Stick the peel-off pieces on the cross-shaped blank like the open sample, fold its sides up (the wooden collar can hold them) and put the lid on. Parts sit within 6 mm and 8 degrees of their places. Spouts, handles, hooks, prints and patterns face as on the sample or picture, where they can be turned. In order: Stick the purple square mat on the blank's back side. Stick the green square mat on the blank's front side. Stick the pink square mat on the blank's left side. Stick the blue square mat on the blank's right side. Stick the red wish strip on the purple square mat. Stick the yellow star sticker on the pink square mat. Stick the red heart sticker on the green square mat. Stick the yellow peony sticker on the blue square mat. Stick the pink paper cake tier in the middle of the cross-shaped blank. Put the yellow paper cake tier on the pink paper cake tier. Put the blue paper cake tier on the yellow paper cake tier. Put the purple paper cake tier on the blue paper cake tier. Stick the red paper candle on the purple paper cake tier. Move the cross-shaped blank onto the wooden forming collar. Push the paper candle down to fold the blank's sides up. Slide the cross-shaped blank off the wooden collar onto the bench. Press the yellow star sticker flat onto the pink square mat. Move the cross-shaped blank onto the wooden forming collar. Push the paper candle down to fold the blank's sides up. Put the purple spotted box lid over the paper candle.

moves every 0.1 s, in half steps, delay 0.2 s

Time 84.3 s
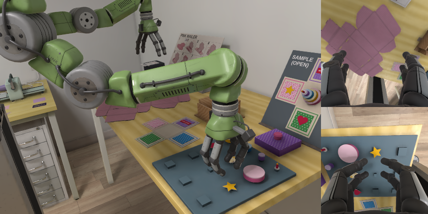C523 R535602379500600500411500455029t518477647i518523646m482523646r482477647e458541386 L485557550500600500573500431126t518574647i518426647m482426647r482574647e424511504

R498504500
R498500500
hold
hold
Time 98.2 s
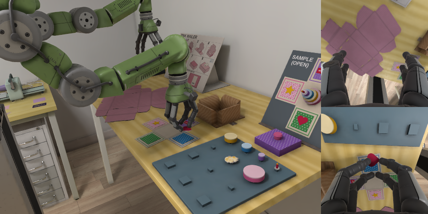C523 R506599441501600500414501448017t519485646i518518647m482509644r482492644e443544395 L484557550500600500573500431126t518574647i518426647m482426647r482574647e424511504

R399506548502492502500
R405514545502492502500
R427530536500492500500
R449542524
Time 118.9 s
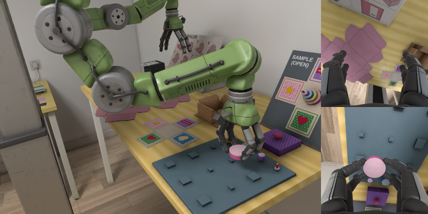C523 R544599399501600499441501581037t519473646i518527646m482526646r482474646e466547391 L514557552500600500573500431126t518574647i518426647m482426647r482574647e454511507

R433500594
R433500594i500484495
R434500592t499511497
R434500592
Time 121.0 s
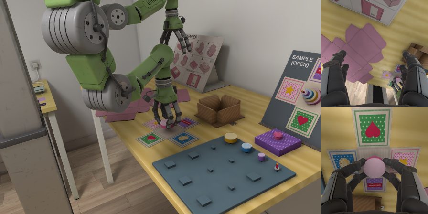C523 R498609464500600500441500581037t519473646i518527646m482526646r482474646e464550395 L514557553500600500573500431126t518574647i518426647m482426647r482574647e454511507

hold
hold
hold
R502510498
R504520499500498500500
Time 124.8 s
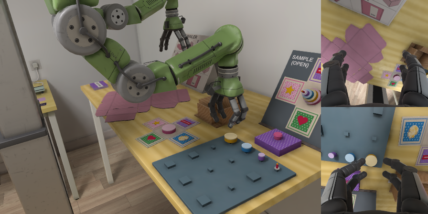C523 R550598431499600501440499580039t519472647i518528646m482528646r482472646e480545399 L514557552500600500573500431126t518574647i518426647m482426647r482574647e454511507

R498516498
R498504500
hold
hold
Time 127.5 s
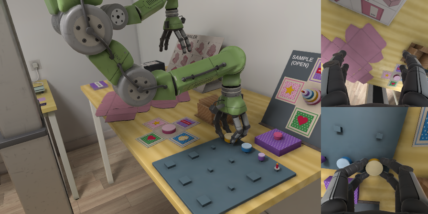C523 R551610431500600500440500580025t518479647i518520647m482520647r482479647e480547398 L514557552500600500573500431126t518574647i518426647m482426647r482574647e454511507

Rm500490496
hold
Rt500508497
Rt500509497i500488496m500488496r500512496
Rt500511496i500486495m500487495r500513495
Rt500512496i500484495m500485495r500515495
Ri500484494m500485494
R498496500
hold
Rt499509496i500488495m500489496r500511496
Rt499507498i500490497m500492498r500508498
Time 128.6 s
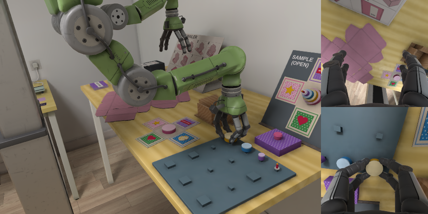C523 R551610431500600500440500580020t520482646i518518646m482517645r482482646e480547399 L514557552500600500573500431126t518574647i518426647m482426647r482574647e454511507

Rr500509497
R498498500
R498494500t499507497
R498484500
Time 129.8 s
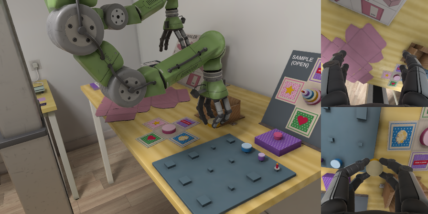C523 R536599441501600500440500580021t519482646i518519646m482518646r482482646e473547397 L514557552500600500573500431126t518574647i518426647m482426647r482574647e454511507

R407502557
R407502557
R410502556
R419508549
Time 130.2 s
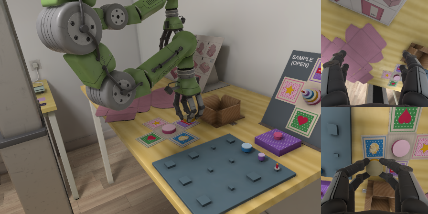C523 R514599455501600500440501580020t519482646i518518646m482517646r482482646e465548395 L514557552500600500573500431126t518574647i518426647m482426647r482574647e454511507

R432516541
R455522527
R478524512
R493518503
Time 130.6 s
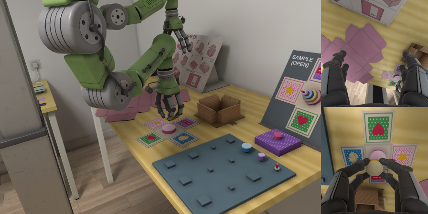C523 R500601463501600500440501580020t519482646i518518646m482517646r482482646e464549395 L514557553500600500573500431126t518574647i518426647m482426647r482574647e454511507

R500510498
R500502498500500500500
R498500498
hold
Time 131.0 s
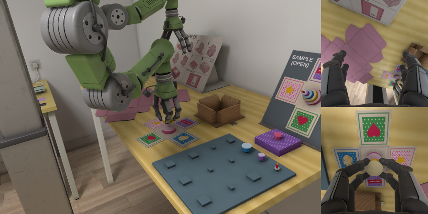C523 R499605464500600500441500580020t519482646i518518646m482517646r482482646e464550395 L514557552500600500573500431126t518574647i518426647m482426647r482574647e454511507

hold
hold
R500512498
R498522498
R496522499
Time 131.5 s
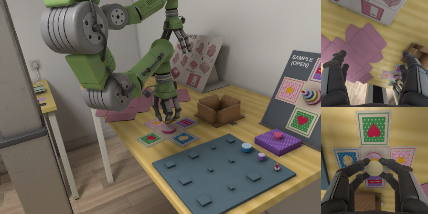C523 R499606464500600500440500580020t519482646i518518646m482517646r482482646e464550395 L514557552500600500573500431126t518574647i518426647m482426647r482574647e454511507

R498518500
R500514498
R498512498t499508498i500488496m500490497r500510497
R498504498t500503499i500496499m500496499r500504499
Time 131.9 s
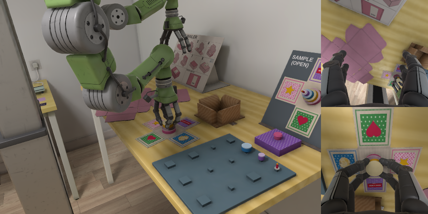C523 R499610464500600500440500580020t519482646i518518646m482517646r482482646e464550395 L514557553500600500573500431126t518574647i518426647m482426647r482574647e454511507

Rt500499500i500501500m500501500r500499500
Rt500499500i500501500m500501500r500499500
Rt500498500i500501500m500501500r500498500
Rt500498500i500502500m500502500r500498500
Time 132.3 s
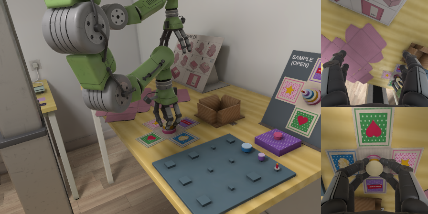C523 R499611464500600500440500580023t519480646i518520646m482519646r482480646e464550395 L514557552500600500573500431126t518574647i518426647m482426647r482574647e454511507

Rt500495500i500505500m500505500r500495500
Rt499494500i500506500m500507500r500494500
Rm500505500
Rt499498500i500502500r500498500
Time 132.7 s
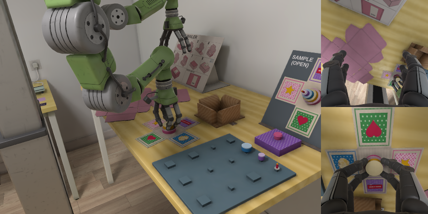C523 R499611464500600500440500580030t519477647i518523646m482523646r482477646e464550395 L514557553500600500573500431126t518574647i518426647m482426647r482574647e454511507

hold
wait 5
R500484498
R501464496i500501500m500501500
R505440493
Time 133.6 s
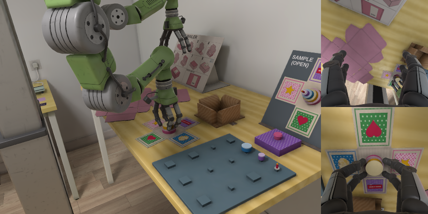C523 R499611464500600500440500580037t518473647i518526647m482526646r482473646e464550395 L514557553500600500573500431126t518574647i518426647m482426647r482574647e454511507

R514426486
R537428472
R558440457
R572462445
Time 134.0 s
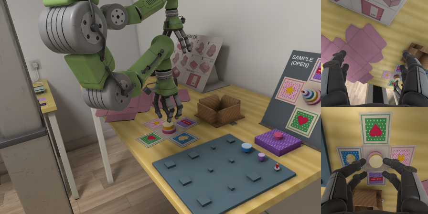C523 R500600463501600500441500580038t518473647i518527647m482527646r482473646e464549395 L514557553500600500573500431126t518574647i518426647m482426647r482574647e454511507

R579484438
R584496435
R586498435
R586498435
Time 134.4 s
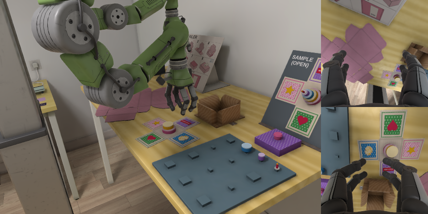C523 R515591452500600501441500580038t518473647i518527647m482527646r482473646e465547395 L514557552500600500573500431126t518574647i518426647m482426647r482574647e454511507

R584500435
R584500437
R584500437
R584500435
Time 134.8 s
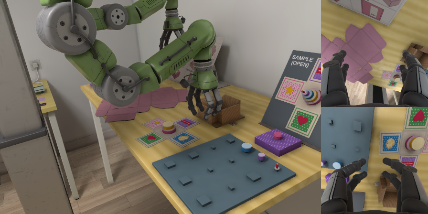C523 R533591439499600501440499580038t518473647i518527647m482527646r482473646e470545396 L514557552500600500573500431126t518574647i518426647m482426647r482574647e454511507

R584502437
R579514440
R570526445
R549538462
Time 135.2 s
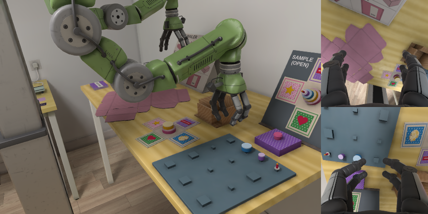C523 R551591426499600500441499580038t518473647i518527647m482527646r482473646e480544397 L514557552500600500573500431126t518574647i518426647m482426647r482574647e454511507

R526546480
R510540491
R500526498
R498512500
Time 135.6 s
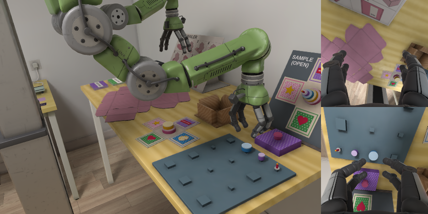C523 R562599417499600500440500580038t518473647i518527647m482527646r482473646e488544397 L514557552500600500573500431126t518574647i518426647m482426647r482574647e453511507

R496506499
hold
hold
R500498500
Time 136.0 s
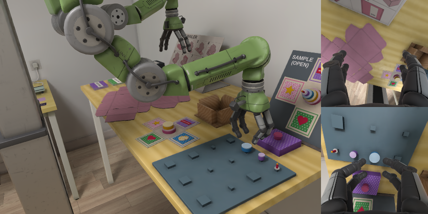C523 R562603417500600500440500580038t518473647i518527647m482527646r482473646e487545397 L514557552500600500573500431126t518574647i518426647m482426647r482574647e454511507

hold
hold
R498506500
R500514500
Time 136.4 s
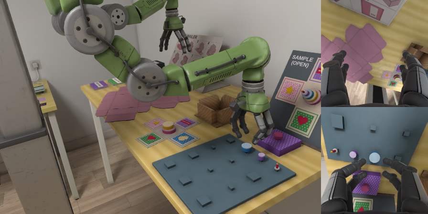C523 R562603417500600500440500580038t518473647i518527647m482527646r482473646e487545397 L514557552500600500573500431126t518574647i518426647m482426647r482574647e454511507

R500520500
R500522500
R498522500
R498518500
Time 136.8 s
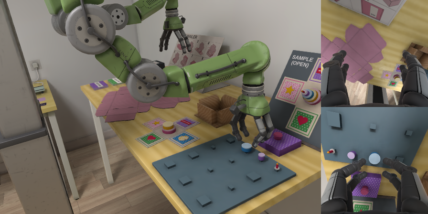C523 R563607417500600500440500580038t518473647i518527647m482527646r482473646e488545397 L514557552500600500573500431126t518574647i518426647m482426647r482574647e454511507

R498512500
R498506500
hold
hold
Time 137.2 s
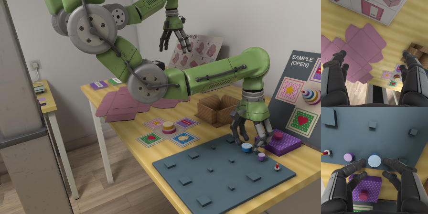C523 R563610417500600500440500580038t518473647i518527647m482527646r482473646e488545397 L514557552500600500573500431126t518574647i518426647m482426647r482574647e454511507

Rt500503500i500497500m500498500r500502500
Rt500505500i500495500m500495500r500504500
Rt500505500
Rt500505500i500495500m500495500r500504500
Rt500505500i500495500m500495500r500504500
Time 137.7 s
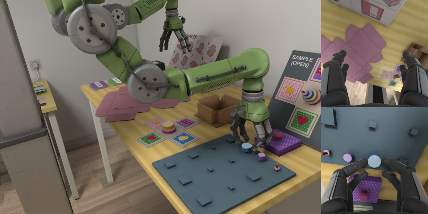C523 R563610417500600500440500580031t518477647i518524647m482525646r482476646e488546397 L514557552500600500573500431126t518574647i518426647m482426647r482574647e454511507

Rt501500500i500495500m500495500r500504500
Ri500500499m500495500r500504500
Ri500500499m500495500r500504500
Rm500495500r500504500
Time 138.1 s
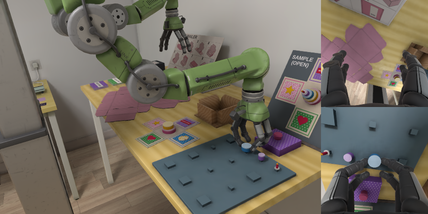C523 R563610417500600500440500580027t518479647i518522647m482519646r482480646e488545397 L514557552500600500573500431126t518574647i518426647m482426647r482574647e454511507

Rm500495500r500504500
Rt499501500m500495500r500504500
Ri500501500m500495500r500504500
Rm500495500r500504500
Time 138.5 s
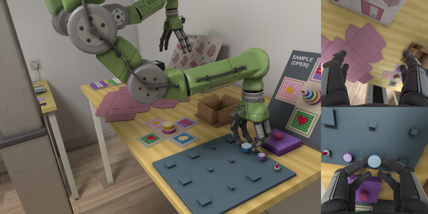C523 R563610417500600500440500580028t519478647i518523646m482513647r482485646e488546397 L514557552500600500573500431126t518574647i518426647m482426647r482574647e454511507

Rm500495500r500504500
Rm500495500r500504500
Rm500495500r500504500
Rr500504500
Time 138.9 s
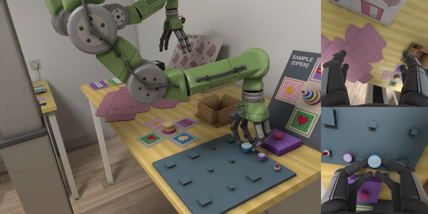C523 R563610417500600500440500580029t518478647i518523646m482508647r482489646e488546397 L514557552500600500573500431126t518574647i518426647m482426647r482574647e454511507

Rm500498500r500504500
Rr500505500
Rt500506498i500493498m500492496r500507497
Rt500512496i500485496m500484492r500514493
Rt500515494i500480493m500479488r500519489
Rr500518490
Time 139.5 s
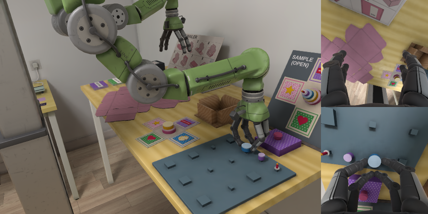C523 R563610417500600500440500580028t518479647i518523646m482506647r482493647e488546397 L514557552500600500573500431126t518574647i518426647m482426647r482574647e454511507

Rt500514495m500480489r500518490
hold
hold
Ri500481493
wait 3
R498494502
R498488502
R498476500
R494466501
R482452513
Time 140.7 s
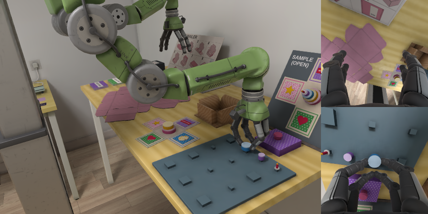C523 R563609417500600500440500580024t518481646i518521646m482504646r482494646e487545397 L514557552500600500573500431126t518574647i518426647m482426647r482574647e454511507

R463446528
R442458545
R425478558
R418492565
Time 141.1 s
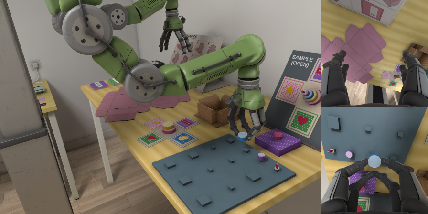C523 R559600420501600500441500580024t518481646i518521646m482504646r482494646e485545397 L514557552500600500573500431126t518574647i518426647m482426647r482574647e454511507

R418498567
R418500565
R418500563
R418500565
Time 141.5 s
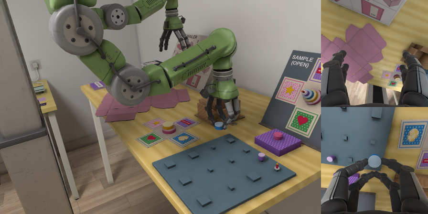C523 R543597434501600499440501580024t518481646i518521646m482504646r482494646e475546397 L514557552500600500573500431126t518574647i518426647m482426647r482574647e454511507

R418500565
R418500565
R418500563
R423500562
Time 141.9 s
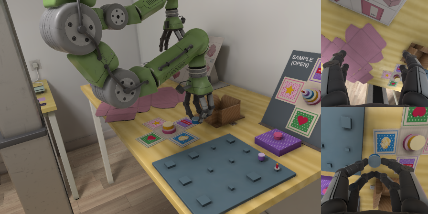C523 R523597450501600499440501580024t518481646i518521646m482504646r482494646e468548397 L514557552500600500573500431126t518574647i518426647m482426647r482574647e454511507

R427502559
R437506550
R451510538
R472514522
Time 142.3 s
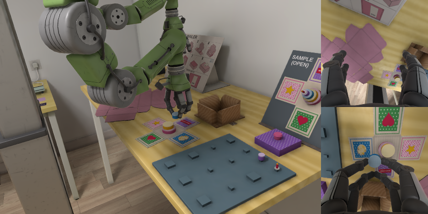C523 R507598463501600499440501580024t518481646i518521646m482504646r482494646e466548398 L514557552500600500573500431126t518574647i518426647m482426647r482574647e454511507

R489516506
R498512500
hold
hold
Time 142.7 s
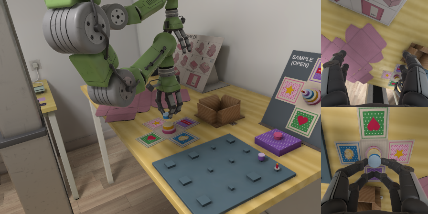C523 R502601467501600499441501580024t518481646i518521646m482504646r482494646e466549399 L514557553500600500573500431126t518574647i518426647m482426647r482574647e454511507

hold
hold
hold
R500500498
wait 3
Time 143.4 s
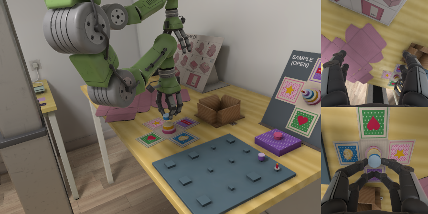C523 R502602467500600500440500580024t518481646i518521646m482504646r482494646e466549399 L514557553500600500573500431126t518574647i518426647m482426647r482574647e454511507

R501510496
R501522496
R501524496
R500518498
R500512498
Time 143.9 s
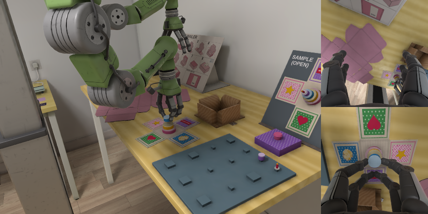C523 R503604467500600500440500580024t518481646i518521646m482504646r482494646e466549399 L514557553500600500573500431126t518574647i518426647m482426647r482574647e454511507

R498508498t500511496i500486495m500485492r500514493
R498504498t500504499i500495499m500495498r500505498
Rt500499500i500501500m500501500r500499500
R498498498t500499500i500501500m500501500r500499500
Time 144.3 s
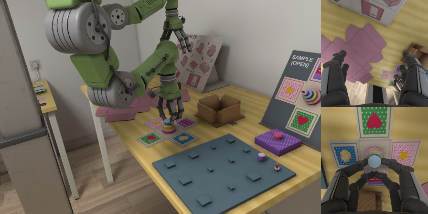C523 R503607467500600500440500580024t518481646i518521646m482504646r482494646e466550399 L514557553500600500573500431126t518574647i518426647m482426647r482574647e454511507

Rt500498500i500502500m500502500r500498500
Rt500498500i500502500m500502500r500498500
Rt500494500i500506500m500507500r500493500
Rt500493500i500507500m500515500r500485500
Rt500496500i500505500m500517500r500485500
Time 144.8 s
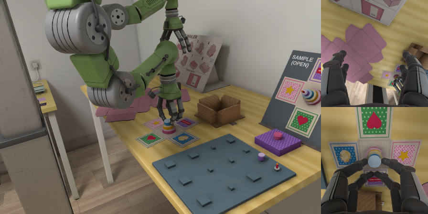C523 R503607467500600500440500580032t518476647i518525646m482508647r482490646e466550398 L514557553500600500573500431126t518574647i518426647m482426647r482574647e454511507

Rt501500500i500501500
Rt500503500i500498500m500508500
Rt500502500i500497500
Ri500497500
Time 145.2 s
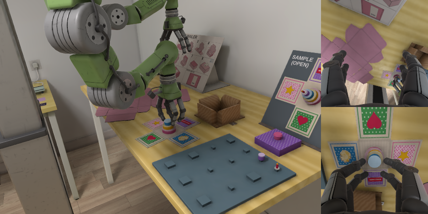C523 R503607466500600500440500580039t519473647i518529646m482524647r482475646e466550398 L514557552500600500573500431126t518574647i518426647m482426647r482574647e454511507

hold
hold
R500482498t500505500i500496500m500495500r500504500
R503460496
R513438486i500496500m500496500r500504500
